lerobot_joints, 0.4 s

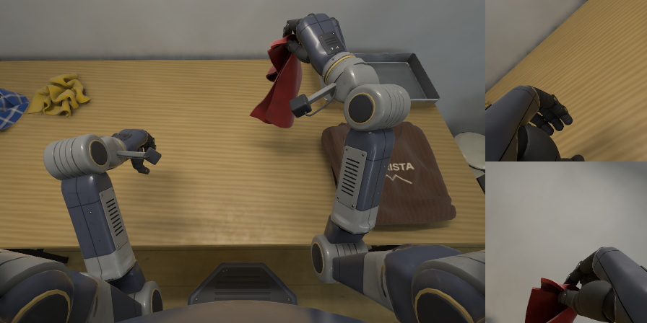R joints -9 21 8 120 24 -57 -18, 553 -96 1172, 72 29 -64, 58 25 77, 0, tips 14 53 123, 15 67 125, 6 46 64, -10 43 56, -22 42 51. L joints -11 2 25 125 9 -91 -13, 408 245 948, 0 0 -100, -100 2 0, 40, tips 15 -19 124, 21 -74 125, 4 -74 125, -12 -75 121, -27 -77 109. Torso joints 639. Base. Head 0 60. Camera 99 0 1483, 50 0 -87, 0 -100 0
{"right_j1.pos": -9.5, "right_j2.pos": 21.0, "right_j3.pos": 7.7, "right_j4.pos": 119.9, "right_j5.pos": 23.9, "right_j6.pos": -56.6, "right_j7.pos": -18.2, "right_grip.pos": 0, "right_thumb_x.pos": 14.4, "right_thumb_y.pos": 52.5, "right_thumb_z.pos": 122.7, "right_index_x.pos": 15.4, "right_index_y.pos": 66.6, "right_index_z.pos": 124.8, "right_middle_x.pos": 6.2, "right_middle_y.pos": 46.0, "right_middle_z.pos": 63.8, "right_ring_x.pos": -10.0, "right_ring_y.pos": 43.2, "right_ring_z.pos": 56.0, "right_little_x.pos": -21.9, "right_little_y.pos": 41.6, "right_little_z.pos": 51.0, "left_j1.pos": -10.6, "left_j2.pos": 2.2, "left_j3.pos": 25.0, "left_j4.pos": 124.9, "left_j5.pos": 8.7, "left_j6.pos": -90.7, "left_j7.pos": -13.1, "left_grip.pos": 42, "left_thumb_x.pos": 15.2, "left_thumb_y.pos": -19.4, "left_thumb_z.pos": 124.4, "left_index_x.pos": 20.9, "left_index_y.pos": -74.3, "left_index_z.pos": 125.2, "left_middle_x.pos": 4.2, "left_middle_y.pos": -74.5, "left_middle_z.pos": 125.1, "left_ring_x.pos": -12.1, "left_ring_y.pos": -74.8, "left_ring_z.pos": 121.5, "left_little_x.pos": -27.4, "left_little_y.pos": -77.0, "left_little_z.pos": 109.0, "t1.pos": 638.9, "forward.pos": 0.0, "left.pos": 0.0, "turn_left.pos": 0.0, "pan.pos": 0.0, "tilt.pos": 60.2}

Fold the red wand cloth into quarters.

{"right_j1.pos": -17.4, "right_j2.pos": 24.7, "right_j3.pos": 9.7, "right_j4.pos": 118.9, "right_j5.pos": 10.4, "right_j6.pos": -47.8, "right_j7.pos": -10.1, "right_grip.pos": 0, "right_thumb_x.pos": 20.5, "right_thumb_y.pos": 84.5, "right_thumb_z.pos": 103.3, "right_index_x.pos": 21.8, "right_index_y.pos": 30.7, "right_index_z.pos": 107.7, "right_middle_x.pos": 6.3, "right_middle_y.pos": 45.4, "right_middle_z.pos": 62.7, "right_ring_x.pos": -10.3, "right_ring_y.pos": 42.8, "right_ring_z.pos": 55.5, "right_little_x.pos": -21.5, "right_little_y.pos": 41.5, "right_little_z.pos": 51.0, "left_j1.pos": -10.6, "left_j2.pos": 2.2, "left_j3.pos": 25.0, "left_j4.pos": 124.9, "left_j5.pos": 8.7, "left_j6.pos": -90.7, "left_j7.pos": -13.1, "left_grip.pos": 42, "left_thumb_x.pos": 15.1, "left_thumb_y.pos": -19.7, "left_thumb_z.pos": 124.4, "left_index_x.pos": 20.9, "left_index_y.pos": -74.4, "left_index_z.pos": 125.2, "left_middle_x.pos": 3.7, "left_middle_y.pos": -75.3, "left_middle_z.pos": 125.1, "left_ring_x.pos": -12.1, "left_ring_y.pos": -74.8, "left_ring_z.pos": 121.5, "left_little_x.pos": -27.6, "left_little_y.pos": -76.6, "left_little_z.pos": 109.6, "t1.pos": 639.0, "forward.pos": 0.0, "left.pos": -0.2, "turn_left.pos": 0.0, "pan.pos": -0.1, "tilt.pos": 60.2}
